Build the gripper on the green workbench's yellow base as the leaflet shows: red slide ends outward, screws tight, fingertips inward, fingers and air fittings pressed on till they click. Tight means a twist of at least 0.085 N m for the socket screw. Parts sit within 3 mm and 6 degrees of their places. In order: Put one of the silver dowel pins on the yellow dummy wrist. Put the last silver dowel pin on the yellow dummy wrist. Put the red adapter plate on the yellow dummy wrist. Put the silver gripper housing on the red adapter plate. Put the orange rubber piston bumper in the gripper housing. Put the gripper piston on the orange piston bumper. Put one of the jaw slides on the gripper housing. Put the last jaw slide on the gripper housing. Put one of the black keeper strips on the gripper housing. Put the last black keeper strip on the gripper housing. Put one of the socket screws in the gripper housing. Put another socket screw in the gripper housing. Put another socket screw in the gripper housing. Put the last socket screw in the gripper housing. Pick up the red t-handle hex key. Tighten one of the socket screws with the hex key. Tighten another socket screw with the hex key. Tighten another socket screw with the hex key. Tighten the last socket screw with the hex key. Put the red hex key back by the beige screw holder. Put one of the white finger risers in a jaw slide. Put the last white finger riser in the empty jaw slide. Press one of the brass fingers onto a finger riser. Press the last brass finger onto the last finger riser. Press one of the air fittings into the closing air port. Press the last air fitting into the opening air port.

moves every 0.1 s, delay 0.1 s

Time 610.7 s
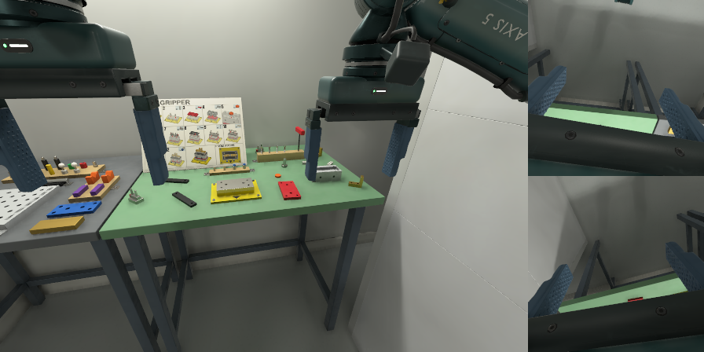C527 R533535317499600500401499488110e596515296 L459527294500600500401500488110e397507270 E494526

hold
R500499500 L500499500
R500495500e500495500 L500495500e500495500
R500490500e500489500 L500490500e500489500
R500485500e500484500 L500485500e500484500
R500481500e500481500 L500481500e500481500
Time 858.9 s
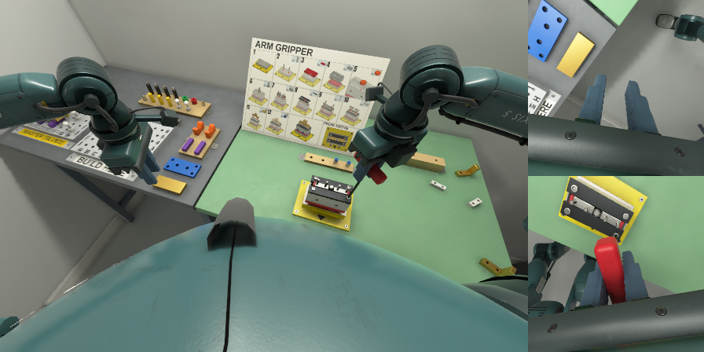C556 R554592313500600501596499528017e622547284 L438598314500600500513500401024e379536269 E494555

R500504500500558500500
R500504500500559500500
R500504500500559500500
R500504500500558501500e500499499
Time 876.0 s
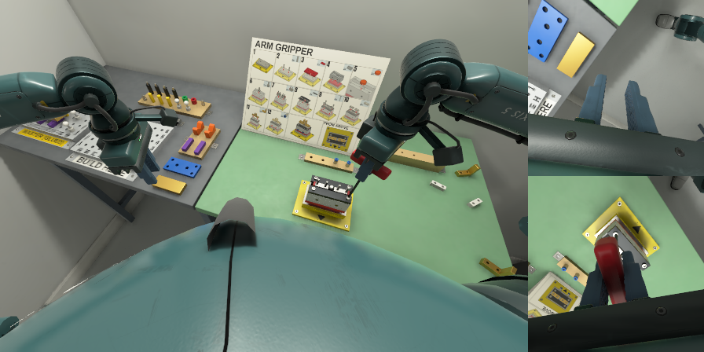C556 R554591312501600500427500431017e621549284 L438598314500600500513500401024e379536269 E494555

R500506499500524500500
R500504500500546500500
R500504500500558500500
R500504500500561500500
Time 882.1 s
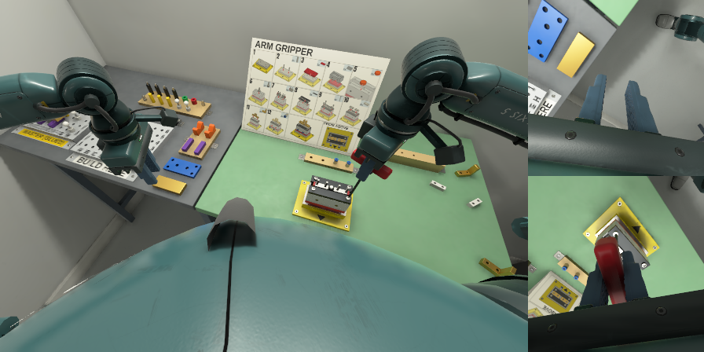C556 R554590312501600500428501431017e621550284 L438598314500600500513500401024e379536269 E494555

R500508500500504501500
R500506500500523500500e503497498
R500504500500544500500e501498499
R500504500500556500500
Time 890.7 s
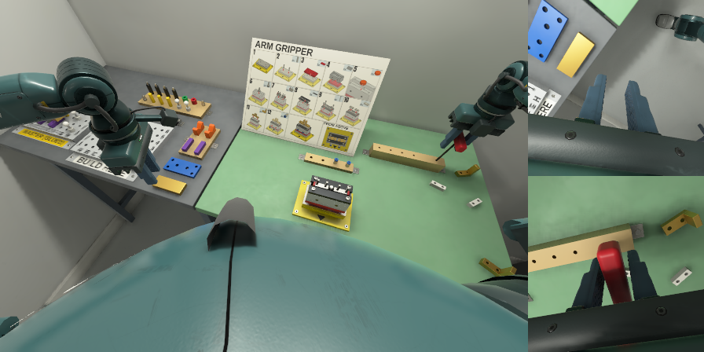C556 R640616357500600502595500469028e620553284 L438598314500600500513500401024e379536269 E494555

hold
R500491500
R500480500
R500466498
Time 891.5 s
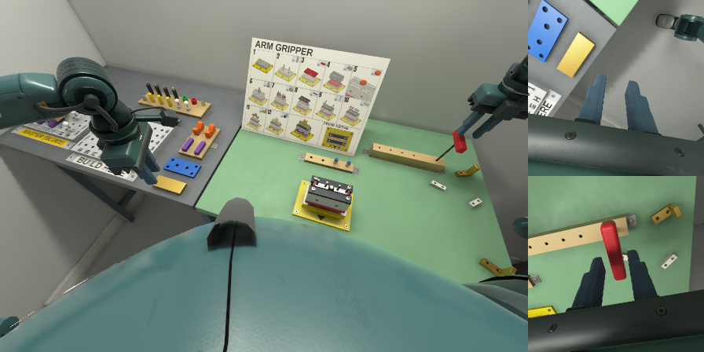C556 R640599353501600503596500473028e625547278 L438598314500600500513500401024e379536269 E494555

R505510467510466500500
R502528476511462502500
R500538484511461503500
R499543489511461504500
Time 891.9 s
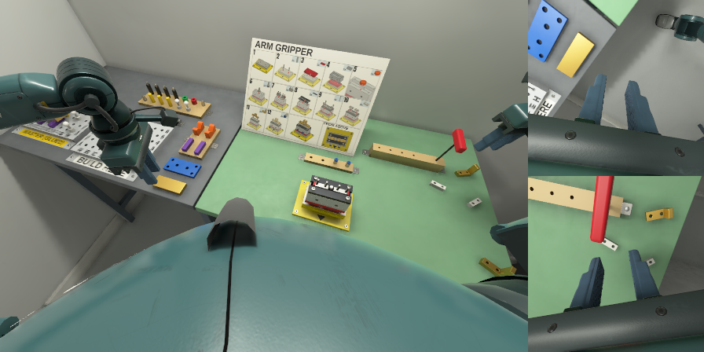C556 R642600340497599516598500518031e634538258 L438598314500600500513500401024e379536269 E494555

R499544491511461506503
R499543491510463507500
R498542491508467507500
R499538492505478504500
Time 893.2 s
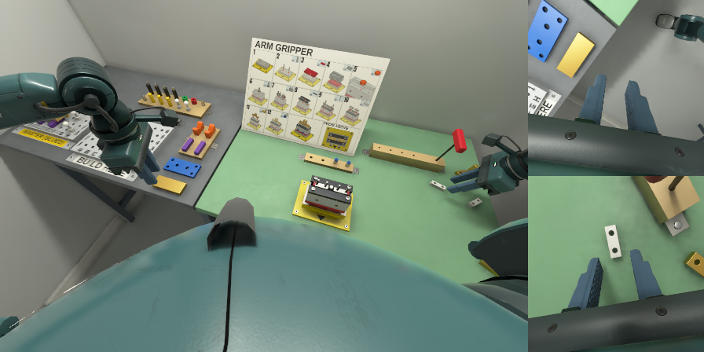C556 R641632335471593523561499579034e632546260 L438598314500600500513500401024e379536269 E494555

R493512505
R498508501
R500503500
hold
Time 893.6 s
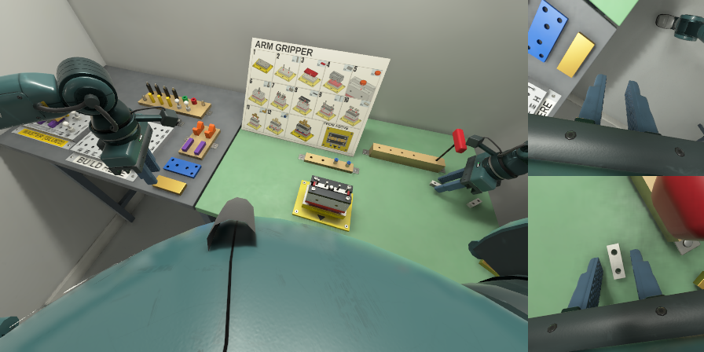C556 R637637337471593524561499579034e631549263 L438598314500600500513500401024e379536269 E494555

R500500500500500500466
hold
hold
hold
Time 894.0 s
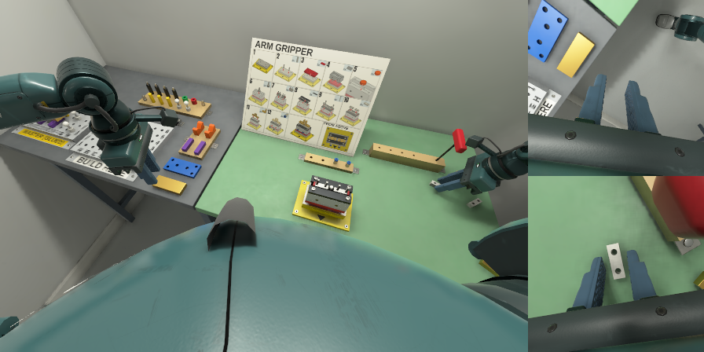C556 R637637337471593524561499579022e631549263 L438598314500600500513500401024e379536269 E494555

hold
hold
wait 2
R499481500500499500500
R497461500500498500500
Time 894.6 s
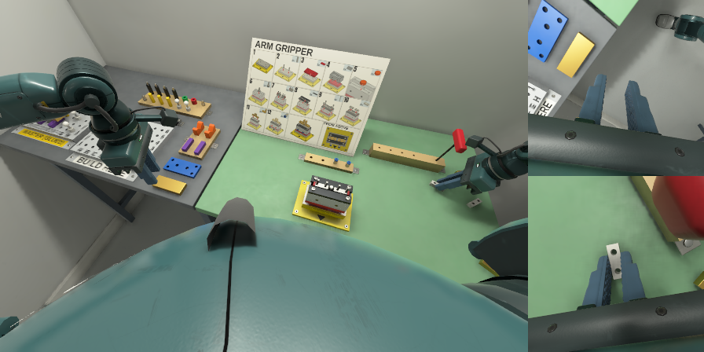C556 R637637337471593524561499579013e631549263 L438598314500600500513500401024e379536269 E494555

R496446499500497500500
R492444498500495501500
R484445497500495501500
R472452496499495500500
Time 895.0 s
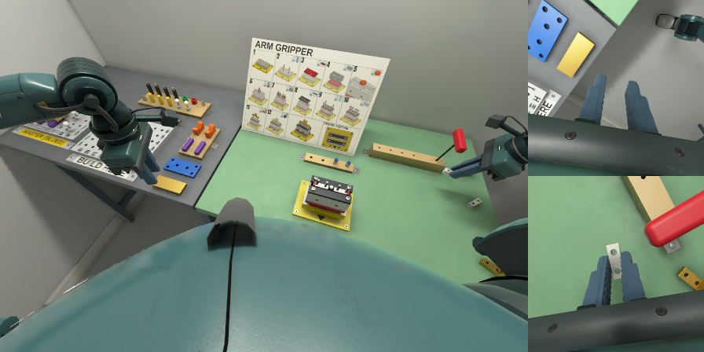C556 R636620337471593523559499581013e634540257 L438598314500600500513500401024e379536269 E494555

R458466494499495500500
R447480493500494500500
R443492492500494501500
R442498491500495501500
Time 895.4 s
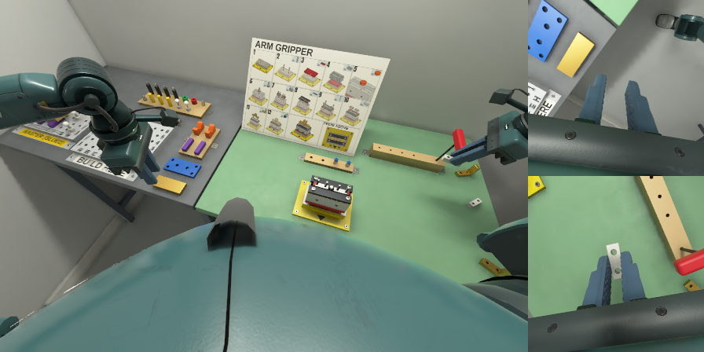C556 R619602334469593520551499586013e635533251 L438598314500600500513500401024e379536269 E494555

R441500491500495501500
R440500492500495500500
R440500491500495500500
R440500491500495501500
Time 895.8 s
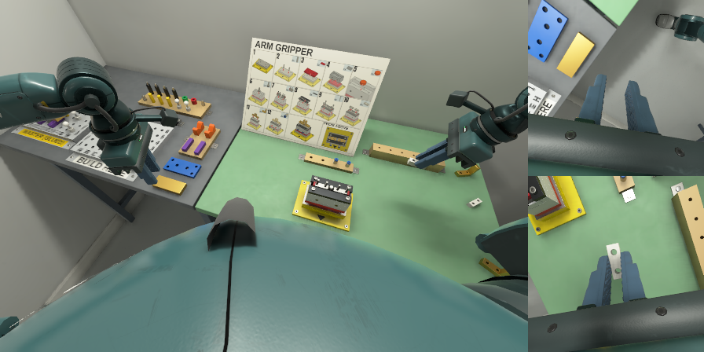C556 R594602330468593517545499589013e635533252 L438598314500600500513500401024e379536269 E494555

R441500491500495501500
R441500492500495500500
R441500492500495500500
R441500491500495500500e487527533
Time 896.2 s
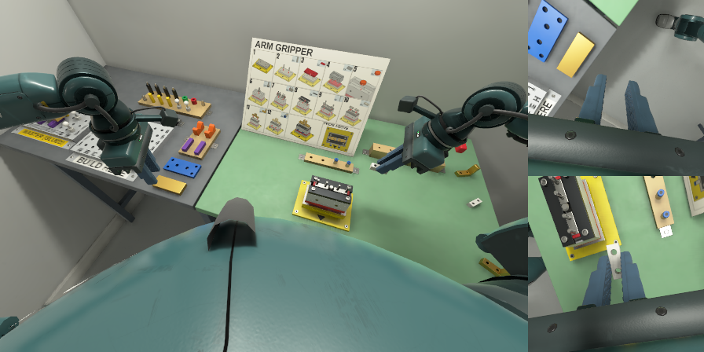C556 R572602327466593515539499592013e633541260 L438598314500600500513500401024e379536269 E494555

R444500492500495501500e484525534
R451501493500496501500
R466507495500497500500
R482512497
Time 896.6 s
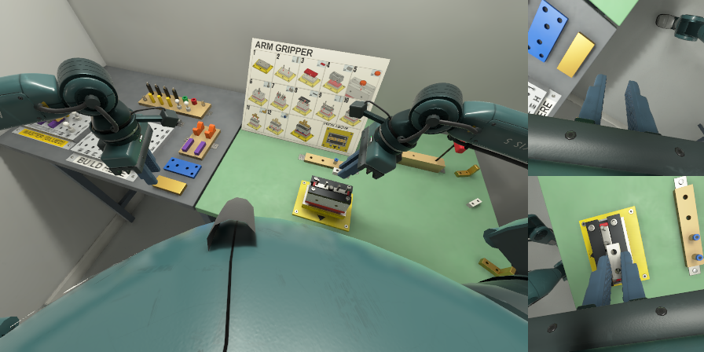C556 R546602323465593513532499595013e627553273 L438598314500600500513500401024e379536269 E494555

R493509498
R498504499
hold
hold
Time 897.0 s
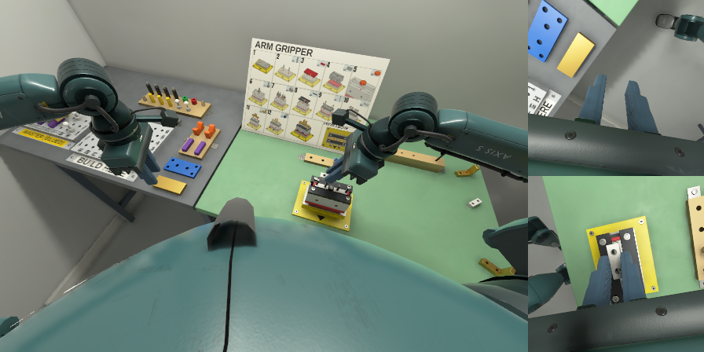C556 R541606322465593512531499595013e624556276 L438598314500600500513500401024e379536269 E494555

R497503502
R494506504
R494508503
R497507501
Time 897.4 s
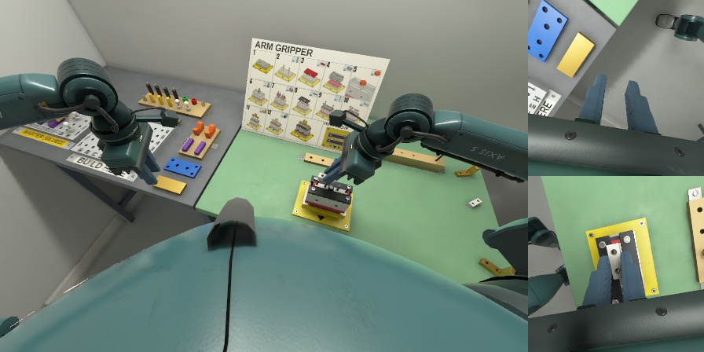C556 R540607323465593512531499595013e623558278 L438598314500600500513500401024e379536269 E494555

R500506500
R500506500
R499507500
R499508500
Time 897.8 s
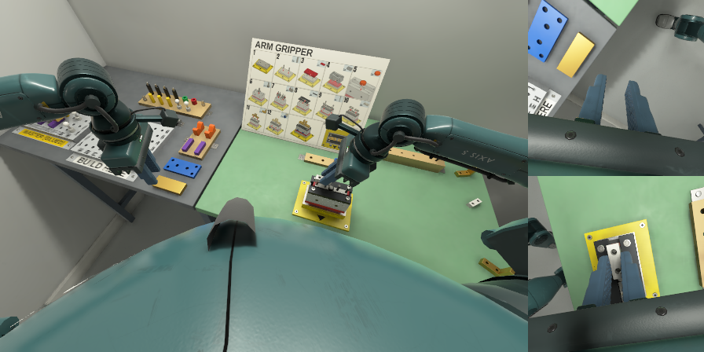C556 R539610323465593512531499595013e622559278 L438598314500600500513500401024e379536269 E494555

R499508501
R499507501
R499507500
R499507500
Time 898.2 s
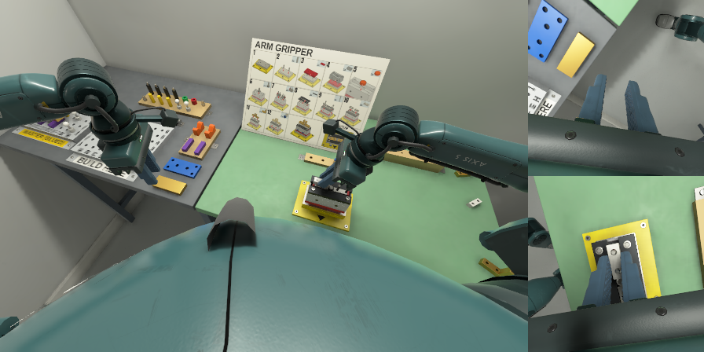C556 R538613323465593512531499595013e622560278 L438598314500600500513500401024e379536269 E494555

hold
hold
hold
hold
R500500500500500500514
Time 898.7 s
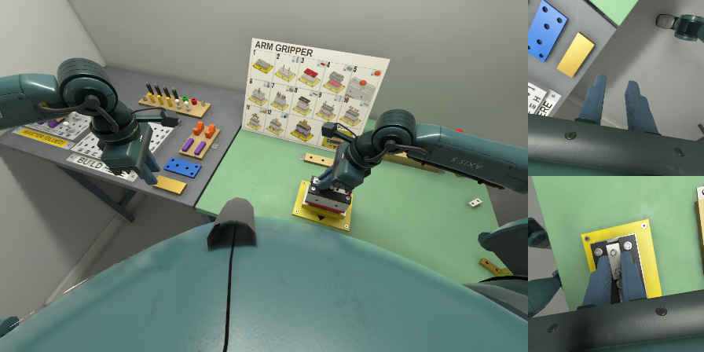C556 R538615323465593512531499595013e621561278 L438598314500600500513500401024e379536269 E494555

R500500500500500500508
hold
hold
hold
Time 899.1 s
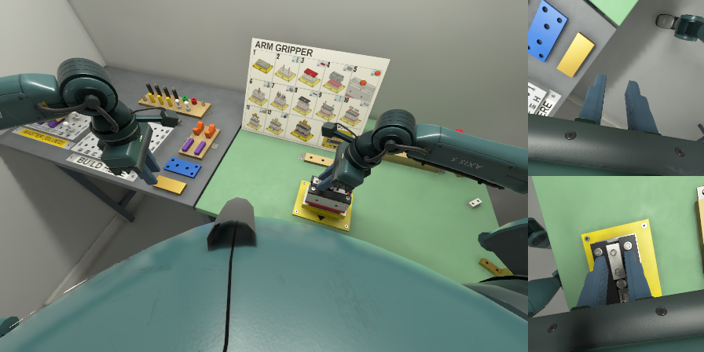C556 R538615323465593512531499595021e621561278 L438598314500600500513500401024e379536269 E494555

hold
R505481501499507500500
R513465501499514498500
R532468501498522497500
R550482500497529496503
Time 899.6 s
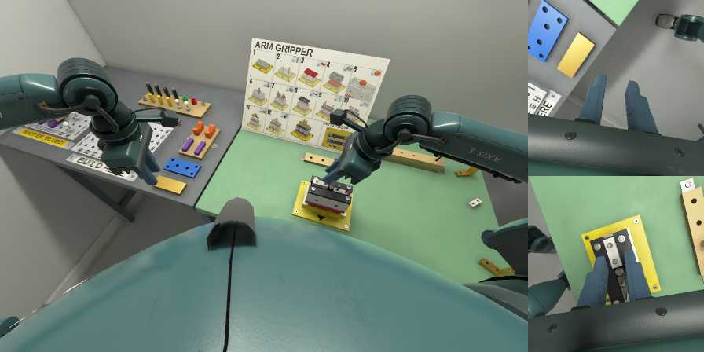C556 R542606323468593516543499590021e623558277 L438598314500600500513500401024e379536269 E494555

R561492500497532496500
R562497499496533496500
R562500499496532496500
R562501499495532497503
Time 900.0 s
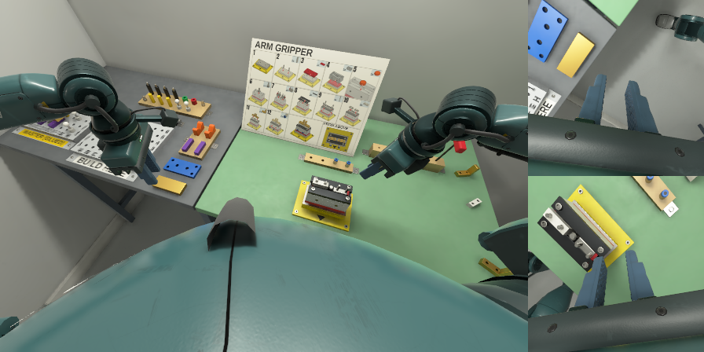C556 R567602323483596523579500561024e632545263 L438598314500600500513500401024e379536269 E494555

R562501498495533498500
R562500497495533498500
R562501497495532498500
R561502497495532499500e501488482
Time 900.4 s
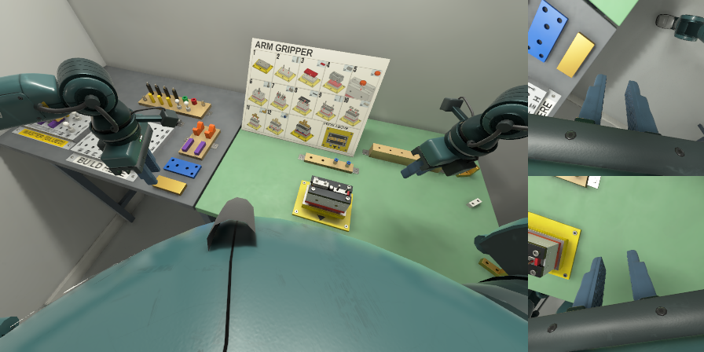C556 R593602323496598521598500517027e635532251 L438598314500600500513500401024e379536269 E494555

R560506497494532500500e500494489
R559510497495532500504
R557519496495532501500
R553526497495532501504
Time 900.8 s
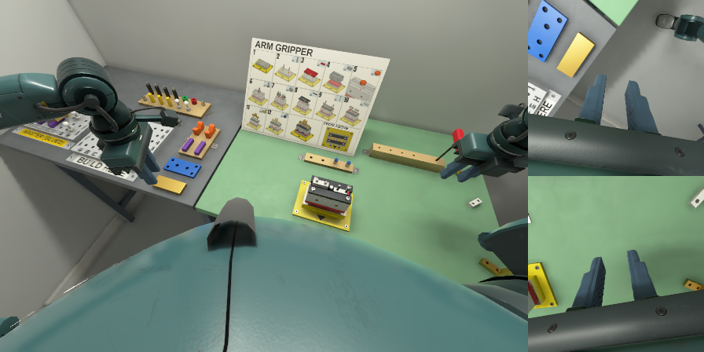C556 R618605322504599514596501471031e635528246 L438598314500600500513500401024e379536269 E494555

R549533497495532502500
R546538497495533502500
R544540497496533503500
R542539498497531503500
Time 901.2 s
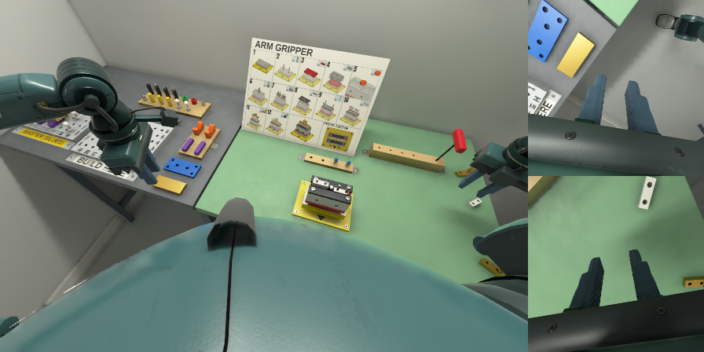C556 R637617321504600505575500434032e635532250 L438598314500600500513500401024e379536269 E494555

R536534498498526503503
R528526499499520502500
R515514499499511501500
R505505500
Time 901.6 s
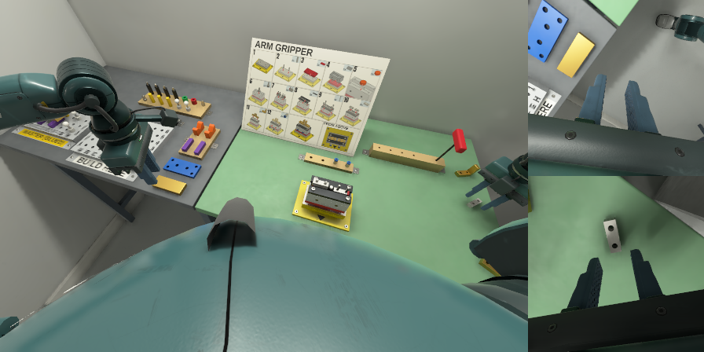C556 R653632320500600501543501409035e634541257 L438598314500600500513500401024e379536269 E494555

hold
hold
hold
hold
R506505503500501500500
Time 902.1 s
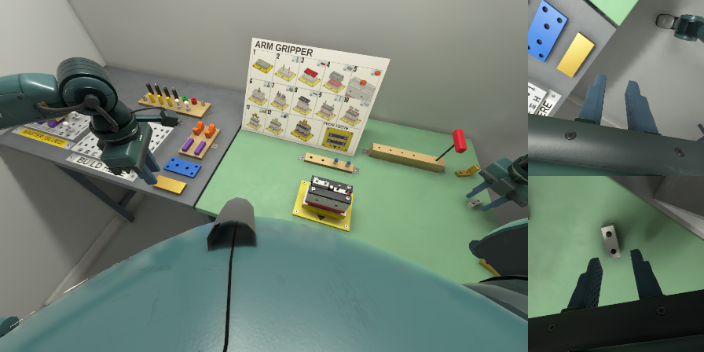C556 R653633320500600500542500409035e633542258 L438598314500600500513500401024e379536269 E494555

R512510506
R510513506
R505512503501500499500
R502507501
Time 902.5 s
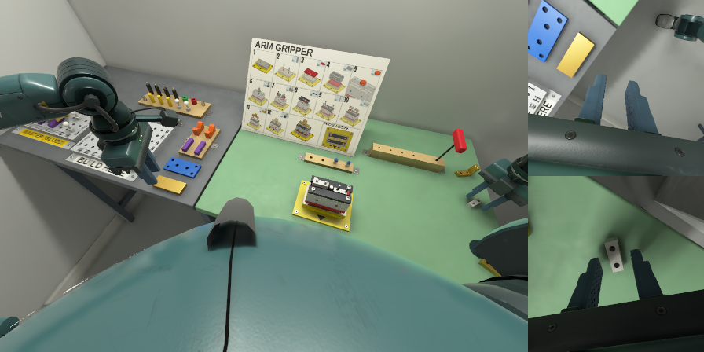C556 R657636322500600500541500409035e632546261 L438598314500600500513500401024e379536269 E494555

hold
hold
R500500500500500500465
hold
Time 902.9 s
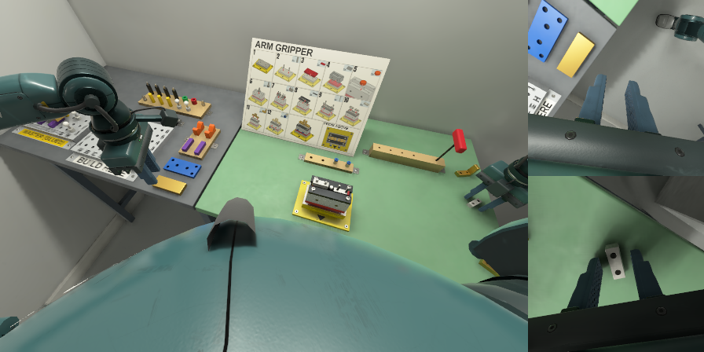C556 R657638322501600501541501409035e632547261 L438598314500600500513500401024e379536269 E494555

hold
hold
hold
hold
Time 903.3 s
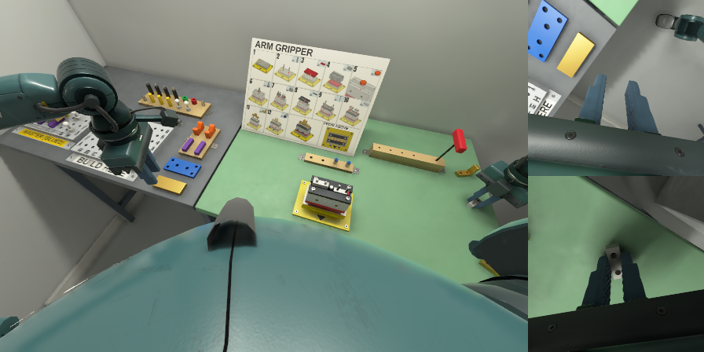C556 R657638322501600501541501409014e632547261 L438598314500600500513500401024e379536269 E494555

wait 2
R490483500500491500500
R478466499500481500500
R467455499500471500500
R460455498499465501500
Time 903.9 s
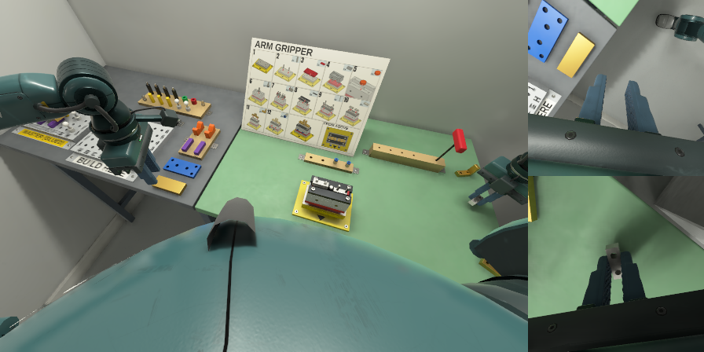C556 R653631322501600501553501415013e633542258 L438598314500600500513500401024e379536269 E494555

R456456499499462501500
R454458499500462501500
R450463498500462500500
R446470498499462500500
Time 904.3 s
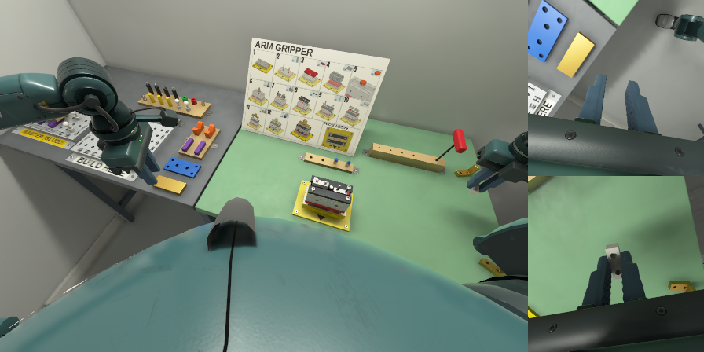C556 R638615321501600501585500447013e635532250 L438598314500600500513500401024e379536269 E494555

R442479498499461501500
R439488498499461501500
R437495498500462501500
R437499499500462501500
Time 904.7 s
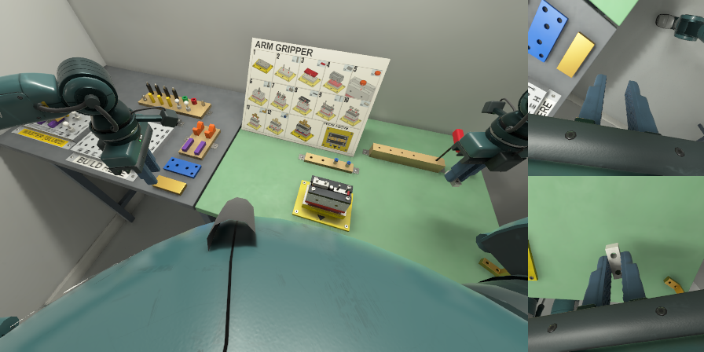C556 R611603320501600501600499507013e635532251 L438598314500600500513500401024e379536269 E494555

R437500498500462500500
R437500498500462500500
R437500498500462500500e487529538
R438500499500462501500e482530541
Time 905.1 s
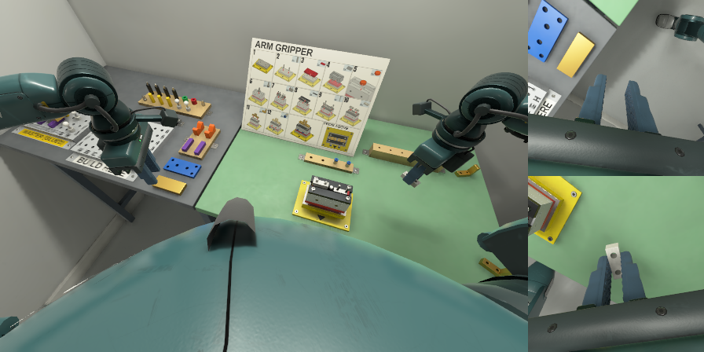C556 R585603319501600501581499559013e633542261 L438598314500600500513500401024e379536269 E494555

R440500499500463500500e479528542
R446502497499468500500e476527539
R462507498500479500500
R479512499500490501500
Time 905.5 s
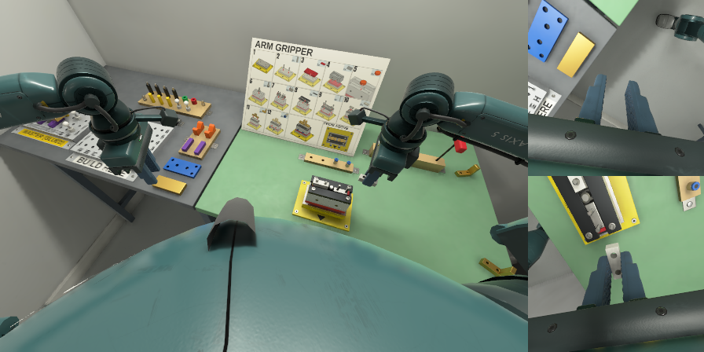C556 R560603318501600501540499592013e624554278 L438598314500600500513500401024e379536269 E494555

R492510500500496501500
hold
hold
hold
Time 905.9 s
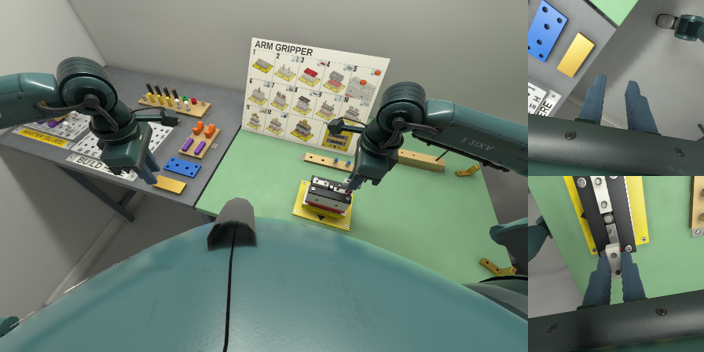C556 R555607317500600501531499595013e620558282 L438598314500600500513500401024e379536269 E494555

R495503502
R491506503
R492507503
R496507502500500501500
R499507501
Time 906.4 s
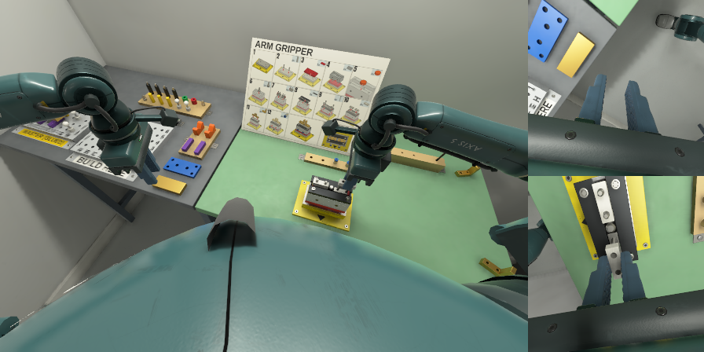C556 R552609318500600501531499595013e618560284 L438598314500600500513500401024e379536269 E494555

R500506500
R500506500
R501508500
R501508499
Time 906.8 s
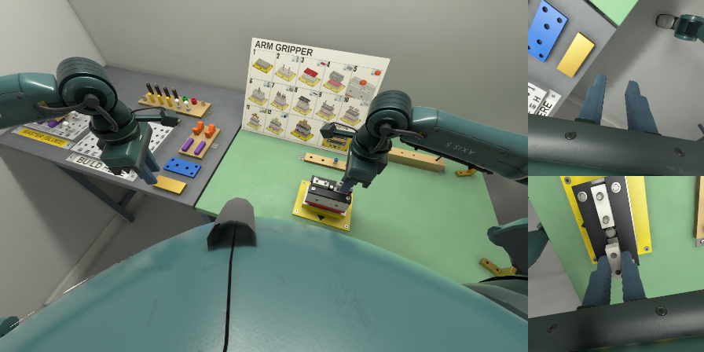C556 R552611319499600501531499595013e618561283 L438598314500600500513500401024e379536269 E494555

R501508499
R501508499
R501507500
R501504500
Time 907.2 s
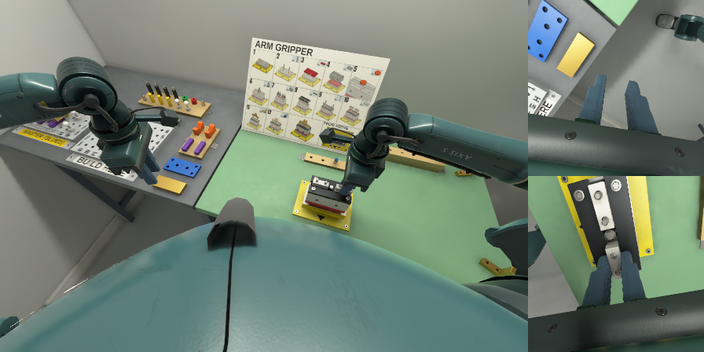C556 R552614318499600501531499595013e618562283 L438598314500600500513500401024e379536269 E494555

hold
hold
R500501500
R500500500500500500514
R500500500500500500508
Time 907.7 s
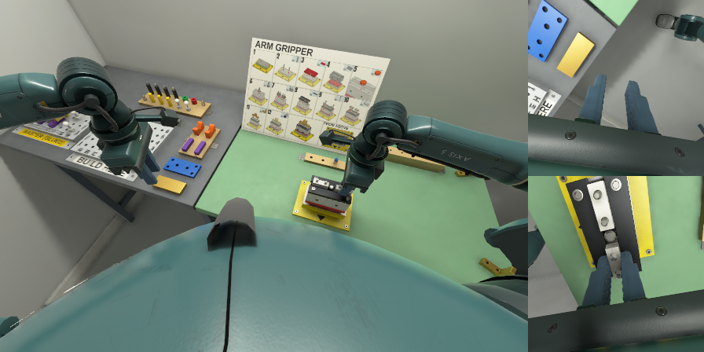C556 R552615318499600501531499595013e618562282 L438598314500600500513500401024e379536269 E494555

hold
hold
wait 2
R501481500
R502462502
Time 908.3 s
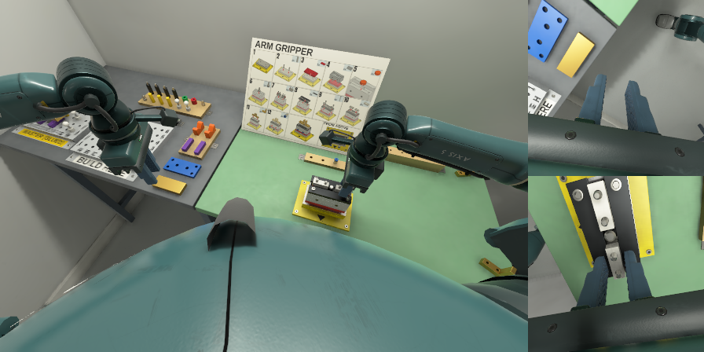C556 R552615318499600501531499595021e618562282 L438598314500600500513500401024e379536269 E494555

R509455510500500499500
R517462519
R525477527
R527492529
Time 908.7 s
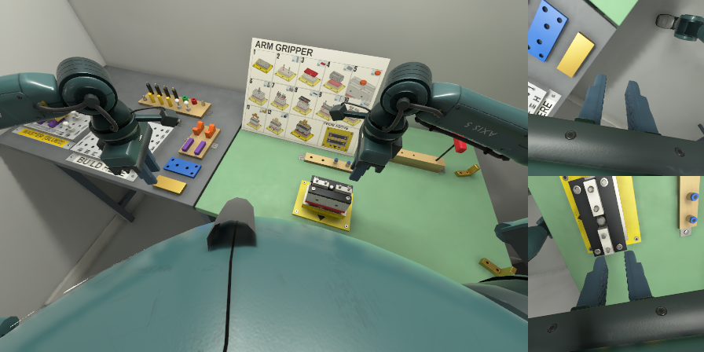C556 R556599322500600501531499595021e620556284 L438598314500600500513500401024e379536269 E494555

R518499519
R507500507500500499500
hold
hold
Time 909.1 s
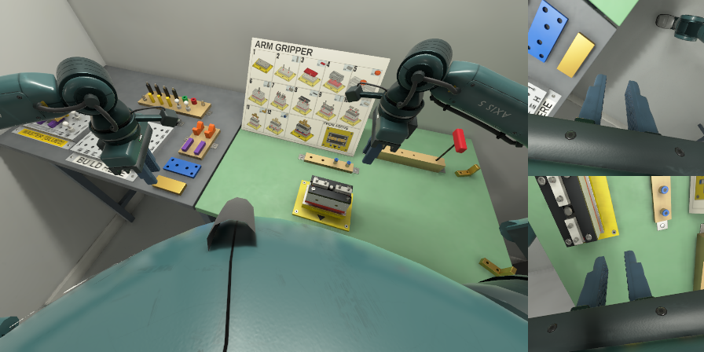C556 R563597330500600500531500595021e620554283 L438598314500600500513500401024e379536269 E494555

hold
hold
B501498500
B504491500
B508482501
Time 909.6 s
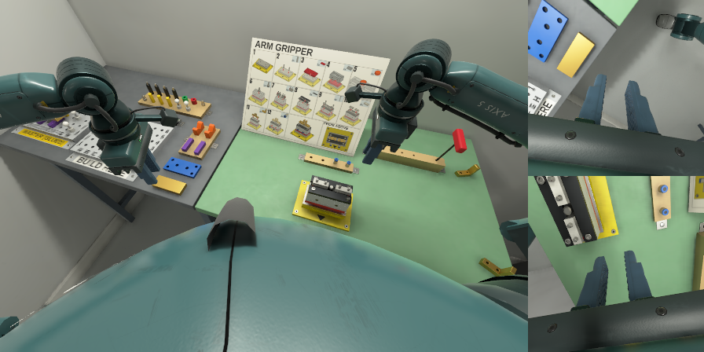C556 R563597330501600501531499595021e621554284 L438598314500600500513500401024e379536269 E494555

B511475501
B512473501
B511476501
B507483501
